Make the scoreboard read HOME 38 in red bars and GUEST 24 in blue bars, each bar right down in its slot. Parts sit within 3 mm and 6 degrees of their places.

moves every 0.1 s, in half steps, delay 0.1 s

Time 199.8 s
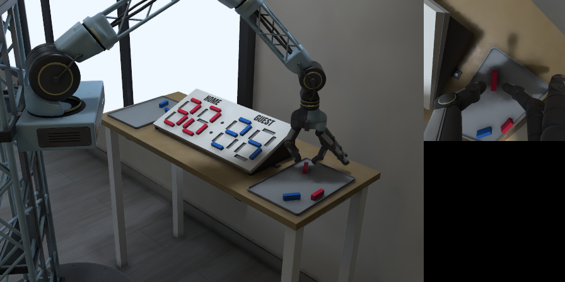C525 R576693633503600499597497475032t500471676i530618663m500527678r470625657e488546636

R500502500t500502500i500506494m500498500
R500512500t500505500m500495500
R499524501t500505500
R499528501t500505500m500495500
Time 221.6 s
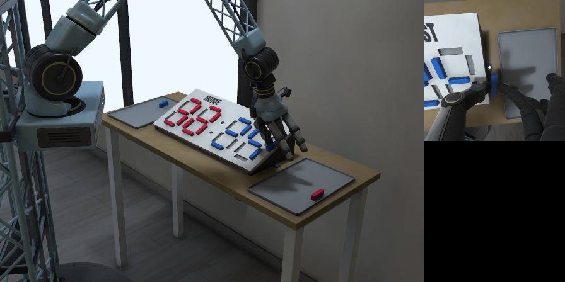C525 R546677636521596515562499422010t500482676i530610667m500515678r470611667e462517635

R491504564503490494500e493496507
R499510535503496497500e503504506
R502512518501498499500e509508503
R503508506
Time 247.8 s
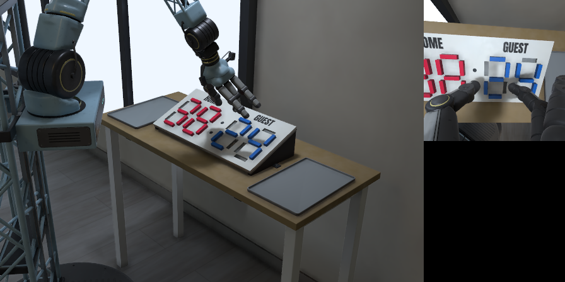C525 R510661671530593523568496426059t500458676i530623659m500540678r470625657e422503652

hold
hold
hold
hold
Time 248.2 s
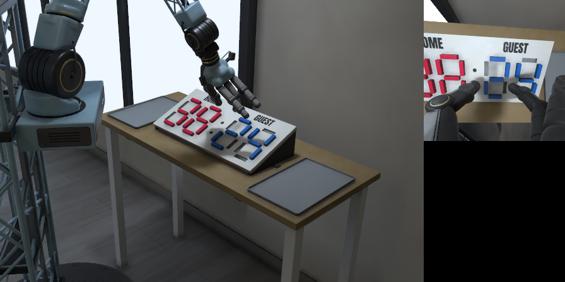C525 R510661671530593523568496426059t500458676i530623659m500540678r470625657e422503652

done
